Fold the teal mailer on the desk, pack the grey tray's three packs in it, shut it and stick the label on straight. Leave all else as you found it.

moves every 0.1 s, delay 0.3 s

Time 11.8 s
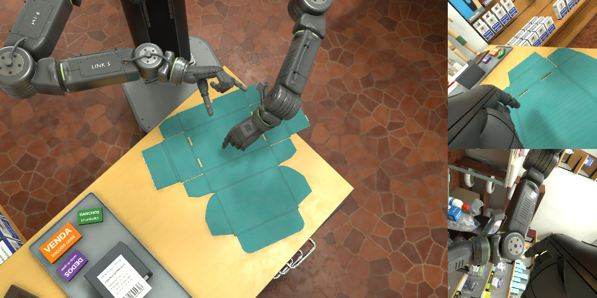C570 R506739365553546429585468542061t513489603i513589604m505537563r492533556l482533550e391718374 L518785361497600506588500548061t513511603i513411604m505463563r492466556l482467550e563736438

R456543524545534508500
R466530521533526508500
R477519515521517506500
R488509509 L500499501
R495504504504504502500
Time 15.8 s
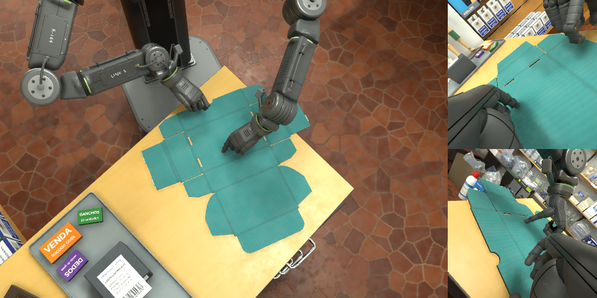C570 R487795392511599492580486442025t513513590i513565591m505537562r492534555l482533550e394745379 L518798362497600506588500548063t513512603i513411604m505463563r492466556l482467550e561743439

hold
R500500499 Lt500496501
hold
hold
R500500499 Lt499495502i499501500
Lt499494502
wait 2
R501508498 Lt499493502
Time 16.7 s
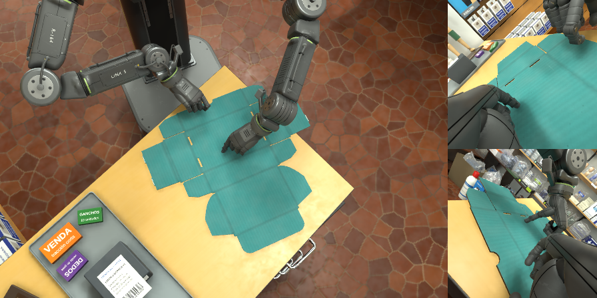C570 R487795391511599492580486442025t513513590i513565591m505537562r492534555l482533550e394745379 L518798362496600506588500547063t513513602i513411604m505463563r492466556l482467550e560743438

R502515496 Lt500493502
R503518495501500501500
R503515495 Lt500492502
R504509493
R504504492 Li499503500
R504503492499500499500 Li500504501
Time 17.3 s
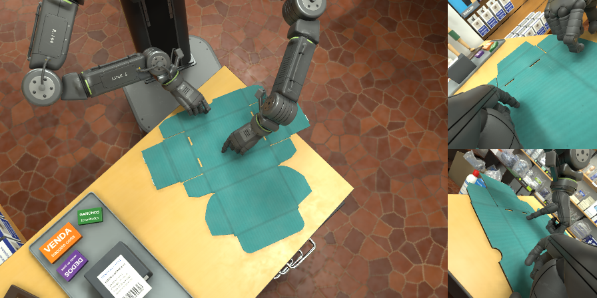C570 R487798391511599492580486442025t513513590i513565591m505537562r492534555l482533550e394747380 L518798362497600506588500547063t513512603i513410603m505463563r492466556l482467550e560743438

R502502493497500497500 Lt500491502i500505501
R501501495494500492500t499501500 Li500507502
R501499496491500487500t498502500 Li500509503
R500496497489500484500e483511512 Lt501490502i501511503
R500492497488500483500t497504499 Li501512503
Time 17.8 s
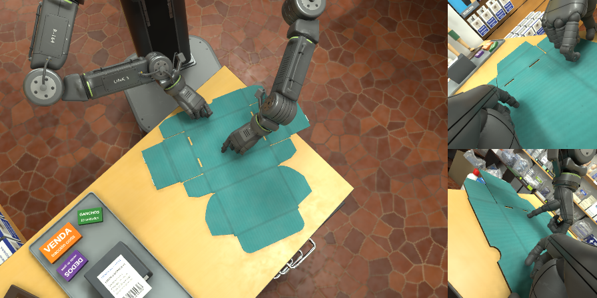C570 R489800388511599492580486442027t515512591i513565591m505537562r492534555l482533550e394747380 L518798362497600506588500547063t512512602i512410603m505463563r492466556l482467550e560743438

R501486496489500485500 Lt501492502i501514504
R502480494491500487500t497505498 L500509502t500494501
R505474490492500489500t497505498 Lt501495501
R507472486493500490500 L500509503501501500500i503513503
R509474481494500492500t500499500 Lt501495501
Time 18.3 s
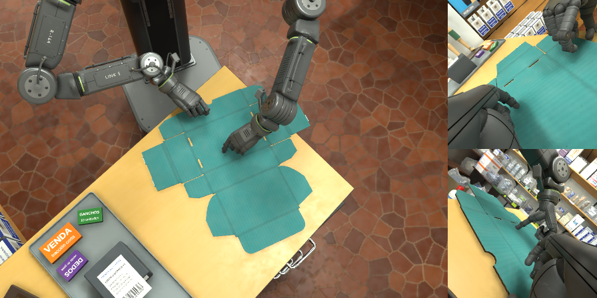C570 R489798388528594480576465445028t515510592i513565591m505537562r492534555l482533550e388751384 L518798362497600506588500548061t512511603i512411603m505463563r492466556l482467550e560743438

R511478475495500493500e501490494 Li504513503
R513486469495500494500t501498501e504491493
R515493467496500495500
R515502466497500496500 Li504513503
R515510467498500496500 Li504513503
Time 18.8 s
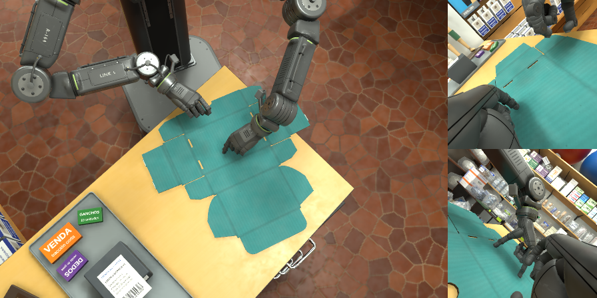C570 R492787381541586470569449449024t512514590i513565591m505537562r492534555l482533550e386749384 L518798362497600506588500547061t513511603i511412604m505463563r492466556l482467550e560743438

R513518470 Li504512503
R511520476499500499500 Li505512503
R504507493500500502500
R496490510502500504500e499489495
R490481525505500507500e496481492
